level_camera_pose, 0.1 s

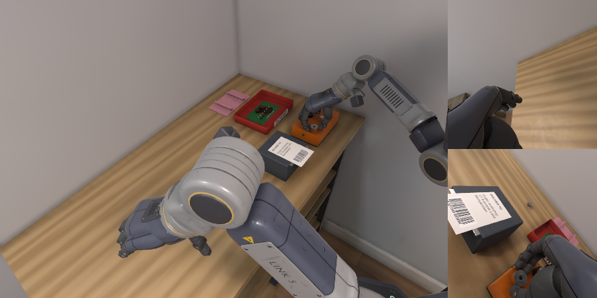R 244 625 697, 0 100 -1, -97 0 24, 24, tips 15 27 124, 23 67 126, 5 66 125, -10 42 57, -22 41 51. L -123 420 212, 0 100 0, 96 0 -27, 96, tips 15 12 123, 21 -106 124, 4 -106 125, -13 -107 122, -28 -104 102. Base. Camera 697, -6 71 70, 100 9 0
R561656424500600499403500524024t500500500i500500500m500500500r500500500l500500500 L469605303500600500596500473096t500500500i500500500m500500500r500500500l500500500 B500500500

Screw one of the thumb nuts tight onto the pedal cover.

R561656424500600499401500510026m500501500r500497504l501499505
